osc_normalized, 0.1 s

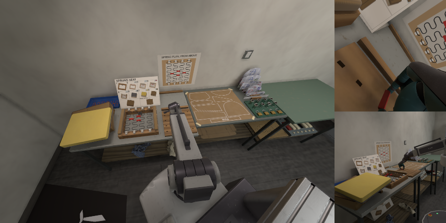R 577 -303 852, -13 -26 -96, 91 -41 -1, 15, tips 15 20 122, 15 67 123, 7 32 72, -8 28 66, -17 31 57. Base. Camera 20 130 1683, 55 -34 -76, -52 -85 0

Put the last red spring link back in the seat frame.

[0.004, 0.007, 0.002, 0.138, -0.062, -0.003, 1.00, 0.000, 0.000, 0.000, 0.000, 0.000, 0.000, 0.000, 0.000, 0.000, 0.000, 0.000, 0.000, 0.000, 0.000, 0.000, 0.000, 0.000, 0.000]
